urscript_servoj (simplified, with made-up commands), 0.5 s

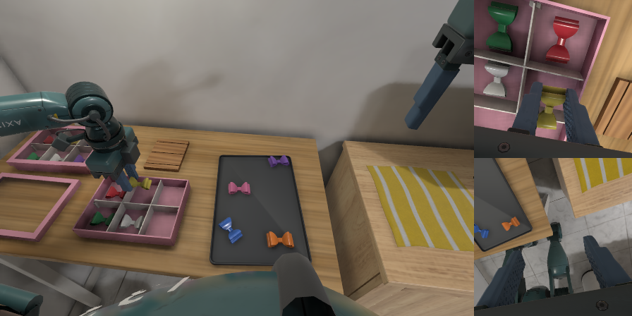R joints 130 46 -101 110 -58 98 -117, 375 -182 330, 0 0 -100, 0 -100 0, 68. L joints 86 74 -99 116 -96 80 -40, 383 337 66, -1 1 -100, 99 12 0, 25. Torso joints 366. Base. Head 12 46. Camera 108 17 495, 68 15 -72, 21 -98 0
right: servoj([2.2750, 0.8056, -1.7655, 1.9202, -1.0090, 1.7090, -2.0353])
right: rq_move(98)
left: servoj([1.5038, 1.2900, -1.7194, 2.0271, -1.6832, 1.3965, -0.6991])
left: rq_move(196)
set_torso([0.366])
set_base([0.000, 0.000, 0.0000])
set_head([0.2163, 0.8057])

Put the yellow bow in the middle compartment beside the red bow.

left: servoj([1.4150, 1.2558, -1.7556, 1.9852, -1.7553, 1.2957, -0.7050])
left: rq_move(197)
set_base([0.000, 0.000, -0.0001])
